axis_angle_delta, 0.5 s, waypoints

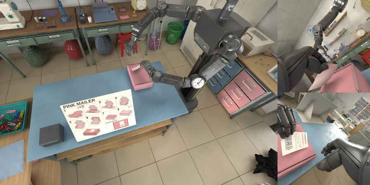R 644 -187 991, -5 9 -99, 88 47 0, 31, tips 13 18 104, 18 61 105, 4 61 105, -11 62 102, -24 63 92. L 578 -64 967, 18 -72 -67, -17 65 -74, 0, tips 13 -35 104, 17 -45 105, 5 -42 106, -11 -40 101, -23 -41 92. Base. Camera 918 670 1777, -22 -49 -84, -95 32 6

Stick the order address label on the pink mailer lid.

right position: 0.0 0.0 0.0; gripper: 3.1; thumb: 0.0 0.0 0.0; index: 0.0 0.0 0.0; middle: 0.0 0.0 0.0; ring: 0.0 0.0 0.0; little: 0.0 0.0 0.0
left position: -0.9 2.0 -3.5; rotation: -0.49 0.56 -0.67 0.1; thumb: 0.0 -1.3 -0.5; index: 0.0 1.0 -0.5; middle: -0.1 0.3 -0.3; ring: 0.0 0.1 0.0
base: 0.0 0.0 0.0
